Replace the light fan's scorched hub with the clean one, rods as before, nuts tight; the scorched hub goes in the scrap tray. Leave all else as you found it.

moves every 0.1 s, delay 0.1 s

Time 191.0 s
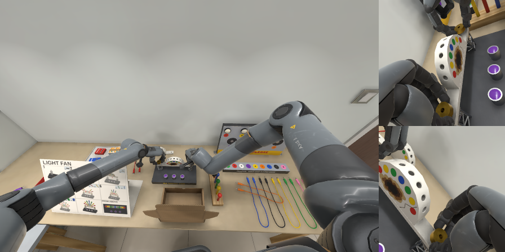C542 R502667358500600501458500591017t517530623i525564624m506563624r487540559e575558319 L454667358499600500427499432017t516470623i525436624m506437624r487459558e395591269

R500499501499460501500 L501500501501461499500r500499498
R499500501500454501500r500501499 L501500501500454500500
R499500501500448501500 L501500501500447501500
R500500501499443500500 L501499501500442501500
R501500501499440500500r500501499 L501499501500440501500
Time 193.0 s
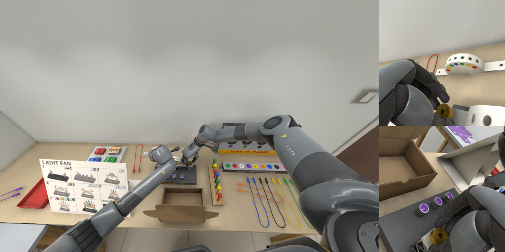C542 R502667358500600500403500476024t517526623i525568624m506566624r486543557e573567318 L454666359499600500553500415025t516474623i525432624m506433624r486457556e420616260

R499497498500558500500t500494500i501508500 L498499498500558499500t501508500r500501505e448477490
R498498498500559500500i500504500r500499505 L498500499500559499500t501505500r500501505
R497498500501558500500i500499500r500499505 L498500500500558498500t500501500r500501505
R499500501501552500500i500498500r500499505 L498500501500552498500r500501505
R501501501500545499500r500499504 L498500501500545498500r500501504
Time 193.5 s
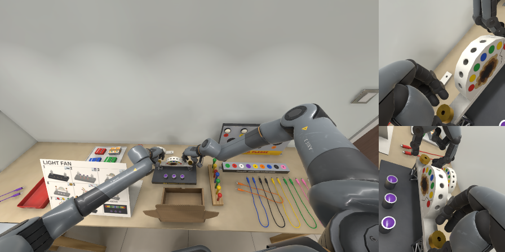C542 R502666359499600500431499572036t517521623i526573624m506573624r487541564e579557318 L454666358499600500452500412037t517480623i526427624m506427624r487459564e398600262

R502501499500541499500e486502505 L499500500499541499500r500501503
R501500499501540499500 L499500500499540500500
R501501499500540499500 L499500500499540499500
R500501499500540499500 L500499500499540499500
R499502500500545499500e472515505 L501500500499545499500
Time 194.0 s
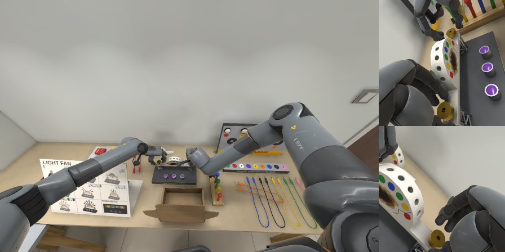C542 R502666358499600500499500600036t517520623i526573624m506573624r487540566e571561320 L453667358499600500405499468037t517480623i526427624m506427624r487460567e399588277

R498503500500551498500 L501502499499552499500
R499502500500541498500 L502501499499542498500
R500502498500519499500 L503500498499520498500
L503500497m500496501
R501499498 L504500497499501501500m500494502
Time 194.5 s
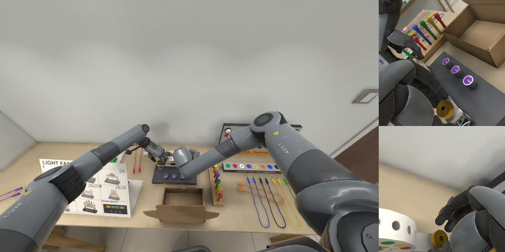C542 R502667358500600500552500586036t517520623i526573624m506573624r487540566e561567320 L453667358501600501403501523034t517480623i526427624m506431623r487460567e414587287

hold
Lm500492502
Lm500492502
Lm500491502
R500501501 Lm500491502
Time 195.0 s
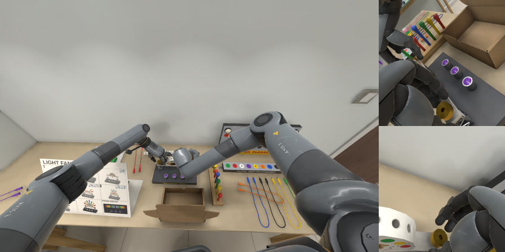C542 R502667358500600500551500586036t517520623i526573624m506573624r487540566e562567321 L453667359501600500403500523035t517480623i526427624m506430624r487460567e415587288

Lm500490501
R501500500 Lm500490501
Lm500489501
hold
Rt500503500i500497500m500497500 Lt500497500i500502500m500498501
Rt500509500i499492500m500492500 Lt500491501i499507501m500507501
Rt500511500i499489500m500489500 Lt500488500i499510500m500509500
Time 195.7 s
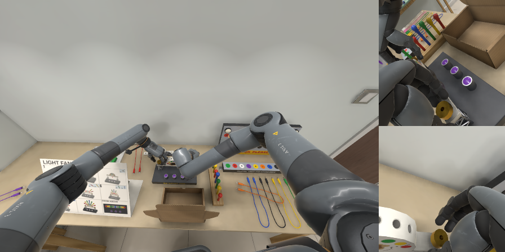C542 R502667358500600500551500586033t517522623i526572624m506572624r487540566e562567321 L453667359501600500403500523033t517479623i526428624m506430624r487460567e415587288

Rt500503500i500499500m500499500 Li499509500m500504500
R499500500t501508498i500497499m500498499r500500498 L500501499t500500499m500504500
Rt501516495i500495498m500496498r500500497 Lt500494498i500501499m500502499r500500499
Rt502519494i499492498m500492497 Lt501486496i500504498m500505498r500500497
R501500501r500500497 L500500500t502478493i499507497m500508496
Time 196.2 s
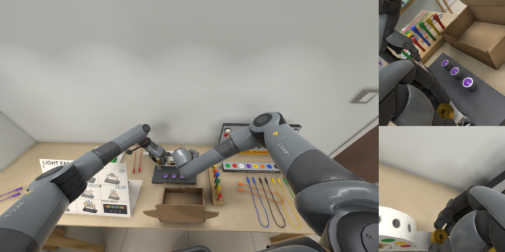C542 R501667358500600500551500586018t517530623i525565624m506565623r487540564e561567321 L454667358500600500403500523020t516473623i525436624m506437624r487460566e415587288

R501500501500495500500t502518495i499492498m500493498r500500497 L501500500500494500500t502482495m500506497r500500497
R501499502500475500500e512486501 L501500501500474501500t502481494i499508498m500508497r500500497
R501499501500455501500t502518494r500500497 L500500501500455501500t503480494r500500497
R501499500500451501500e528482497 L499500500501451500500t502482495i499507498m500507497r500500497
R501500501500455501500t503519494r500501497 L500500501501455500500t503481494i499509497r500500497
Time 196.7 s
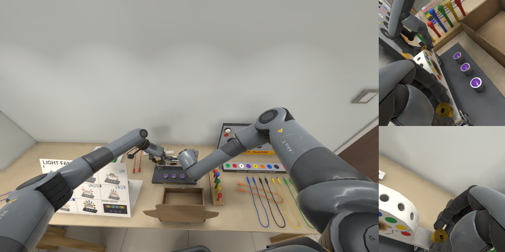C542 R502667358500600500510500600017t517530623i525564624m506564624r487540560e569561321 L454667359499600500402499478017t516470623i525436624m506437624r487460561e401589277

R501500501500458501500e520487496 L500501501500459500500m500509496e481508474
R501500501500459501500 L500500501500460500500r500499497
R500500501500461501500t501518494r500501498 L501500501501461500500e499526473
R499500502500460501500 L501500501501460500500
R499500502500453501500 L501499501500453500500m500508497r500499499
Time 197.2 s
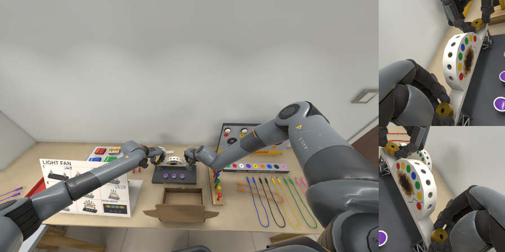C542 R502667358500600501438499579017t517530623i525564624m506563624r487542557e579558318 L454667358500600500444500417017t516470623i525437624m506437624r487459557e397598263

R500500501499446500500 L501500501500446501500
R501500501499443500500 L501499501500442501500
R501501502499441501500 L501499501500440501500
R500501502500439501500 L501499501500439502500e555521512
R500500502500442501500 L501499501500443502500
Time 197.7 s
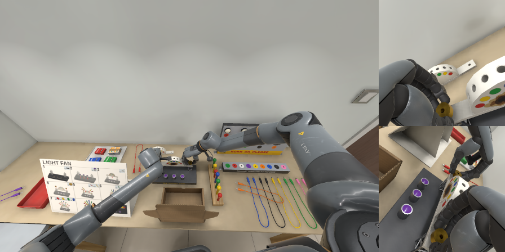C542 R502667358500600500401500487017t517530623i525564624m506563623r487542556e574567318 L454667359501600500542500409017t516470623i525436624m506437624r487458557e420617260

R500500501499463500500 L501498500500463502500
R499500501499486500500 L501498500499485501500
hold
R500500500
R499500500t501514496i499493498m500495498r500501500 Lt503485496i499507498m500508497r500499500
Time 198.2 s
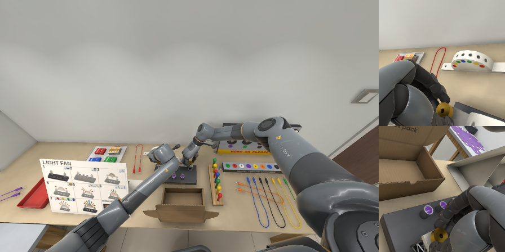C542 R502667358500600500416500446017t518530623i525564624m506563624r487542556e566571319 L454667359500600501578500437017t516470623i525436624m506437624r487458557e429618263

Rt500505498i500497499m500498499 Lt501494499i500503499m500503499
R499500500500501500500t500499500i500501500m500501500r500499500 L500498500500501500500t500501500i500499500m500499500r500501500
R499501500500502500500t500499500i500501500r500499500 L500499500500502500500t500501500i500499500m500499500r500501500
R500500500500505500500t500499500i500502500m500502500 L500499500500505500500t500502500i500498500m500498500
R500499500501523500500t500498500i500503500m500503500 L500499500500523500500t500502500i500498500m500498500
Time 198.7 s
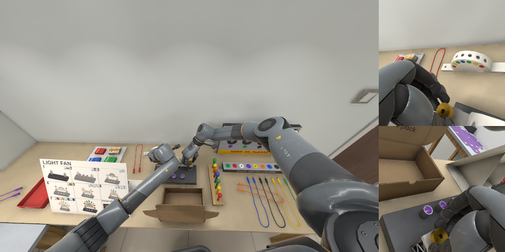C542 R502667358500600500415500448021t518528623i525566624m506565624r487542556e566571319 L454667359500600501576500435021t516472623i525435624m506435625r487458557e428618263

R499498500501543499500t500495500i501506500m500506500r500500501 L500499500499543500500t500505500i500495500m500494500r500500501e457492486
R499497499500554500500t499493500i501508500m500507500r500499505 L499499498499554500500t501507500i501494501m500492500r500501505
R499497498500558500500i500505500m500507501r500500506 L498499498500558499500t501507500m500494500
R498498498500558500500m500506501r500500507 L498500498500559498500t501503500i500497500r500501506e452468500
R498499500501557500500t500498501m500502501r500499505 L498500500500558498500r500500505
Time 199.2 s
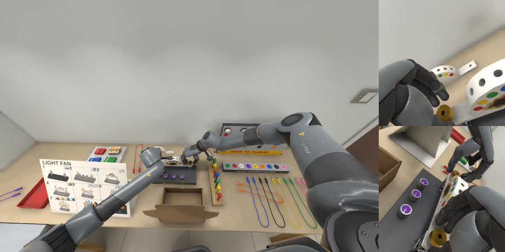C542 R502666358500600499405500532035t517521623i526574624m506572624r487541561e581560317 L454666359499600500499500400036t517480623i526428625m506427625r487459561e404608259

R500500501501551500500r500499504e486481507 L497500501500551499500i500499500r500500505
R501501501501544499500 L497500501500544499500r500500503
R502501500500540499500e488505504 L498500500499540499500
R501501499500539499500r500500501 L499500500499540499500
R501501499500539498500 L499500500499540499500
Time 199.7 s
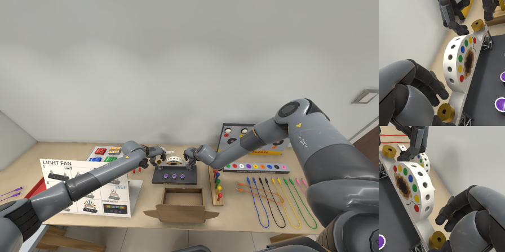C542 R502666358499600500465500594037t517520624i526574624m506574625r487540566e574558319 L454666358499600500422499437036t517480623i526427625m506427625r487460566e396589272

R499501500500539498500 L500500500499540499500
R498502501500545499500e474517504 L500501500499546499500
R498503501501551499500 L501502499499552499500
R499503500500538498500e475517501 L502500499499539498500
R500502499500517499500 L503500498499518499500
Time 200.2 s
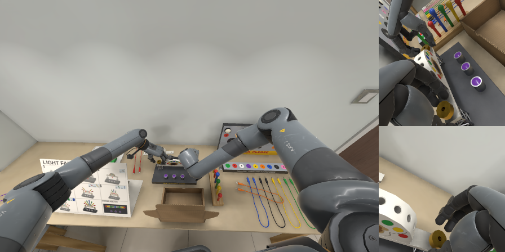C542 R502667358499600500545500589037t517520624i526574624m506574625r487540567e563567321 L453667359500600501401500515035t517480623i526427625m506430624r487460566e413587287

R500500499 Lm500495501
hold
L503500498m500494501
Lm500493501
Rt500505500i500497501m500496500 Lt500496500i500505500m500501501
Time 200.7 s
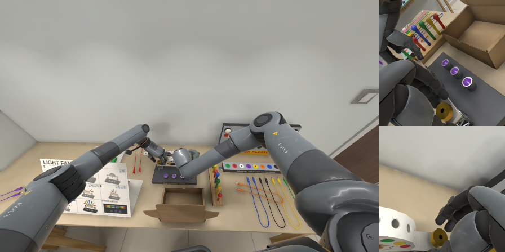C542 R502667358500600501552500586037t517520624i526574624m506574625r487540567e561567321 L453667359500600501403500523035t517480623i526427625m506430624r487460566e414587288

Rt500511500i499492501m500490500 L503501500499500500500t500491500i499510500m500503501
Rt500512500i499489500m500488500 Lt500489500i499511500
Rt500504499i500497499m500498499 Lt500496500i499506500m500505500
Rt501510497i500496498m500497498r500500498 L500501499t500501500m500502500
Rt501517494i500494498m500495497r500500497 Lt501492498i500504499m500503499r500500499
